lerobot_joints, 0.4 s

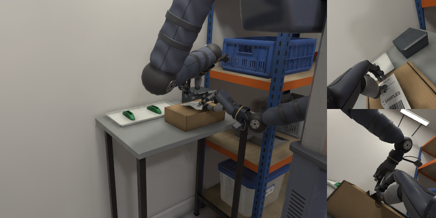R joints -18 -1 -34 74 0 48 -12, 366 73 92, 83 44 -34, 30 16 94, 0, tips 15 40 124, 24 48 125, 6 51 124, -10 43 56, -22 42 51. L joints 15 22 -56 110 -14 -88 72, 444 90 102, 6 3 -100, -96 -27 -7, 14, tips 15 -32 125, 23 -61 125, 6 -61 125, -10 -40 66, -21 -39 60. Torso joints 853. Base. Camera -463 558 395, 88 -34 -33, -36 -93 0
{"right_j1.pos": -18.4, "right_j2.pos": -1.3, "right_j3.pos": -33.5, "right_j4.pos": 73.8, "right_j5.pos": 0.5, "right_j6.pos": 48.3, "right_j7.pos": -12.0, "right_grip.pos": 0, "right_thumb_x.pos": 14.6, "right_thumb_y.pos": 39.6, "right_thumb_z.pos": 124.0, "right_index_x.pos": 23.8, "right_index_y.pos": 48.1, "right_index_z.pos": 124.9, "right_middle_x.pos": 6.0, "right_middle_y.pos": 51.0, "right_middle_z.pos": 124.4, "right_ring_x.pos": -9.9, "right_ring_y.pos": 43.3, "right_ring_z.pos": 55.8, "right_little_x.pos": -21.9, "right_little_y.pos": 41.6, "right_little_z.pos": 50.7, "left_j1.pos": 15.1, "left_j2.pos": 21.8, "left_j3.pos": -55.6, "left_j4.pos": 110.3, "left_j5.pos": -14.3, "left_j6.pos": -88.2, "left_j7.pos": 72.1, "left_grip.pos": 15, "left_thumb_x.pos": 15.2, "left_thumb_y.pos": -32.0, "left_thumb_z.pos": 124.5, "left_index_x.pos": 23.4, "left_index_y.pos": -61.4, "left_index_z.pos": 125.0, "left_middle_x.pos": 6.3, "left_middle_y.pos": -61.4, "left_middle_z.pos": 124.8, "left_ring_x.pos": -9.8, "left_ring_y.pos": -40.2, "left_ring_z.pos": 65.9, "left_little_x.pos": -21.4, "left_little_y.pos": -39.2, "left_little_z.pos": 59.7, "t1.pos": 853.3, "forward.pos": 0.0, "left.pos": 0.0, "turn_left.pos": 0.0}

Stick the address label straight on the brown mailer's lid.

{"right_j1.pos": -18.3, "right_j2.pos": -0.9, "right_j3.pos": -34.9, "right_j4.pos": 75.2, "right_j5.pos": 3.6, "right_j6.pos": 47.2, "right_j7.pos": -14.8, "right_grip.pos": 0, "right_thumb_x.pos": 18.0, "right_thumb_y.pos": 49.2, "right_thumb_z.pos": 120.9, "right_index_x.pos": 23.1, "right_index_y.pos": 45.7, "right_index_z.pos": 123.7, "right_middle_x.pos": 6.3, "right_middle_y.pos": 47.6, "right_middle_z.pos": 123.3, "right_ring_x.pos": -10.0, "right_ring_y.pos": 43.5, "right_ring_z.pos": 55.7, "right_little_x.pos": -21.5, "right_little_y.pos": 41.6, "right_little_z.pos": 50.7, "left_j1.pos": 15.1, "left_j2.pos": 21.8, "left_j3.pos": -55.7, "left_j4.pos": 110.1, "left_j5.pos": -14.4, "left_j6.pos": -88.1, "left_j7.pos": 72.2, "left_grip.pos": 15, "left_thumb_x.pos": 15.3, "left_thumb_y.pos": -31.8, "left_thumb_z.pos": 123.8, "left_index_x.pos": 23.4, "left_index_y.pos": -61.5, "left_index_z.pos": 125.1, "left_middle_x.pos": 6.5, "left_middle_y.pos": -61.5, "left_middle_z.pos": 124.7, "left_ring_x.pos": -9.5, "left_ring_y.pos": -40.2, "left_ring_z.pos": 66.1, "left_little_x.pos": -21.4, "left_little_y.pos": -39.3, "left_little_z.pos": 59.4, "t1.pos": 854.5, "forward.pos": -0.1, "left.pos": 0.0, "turn_left.pos": 0.0}
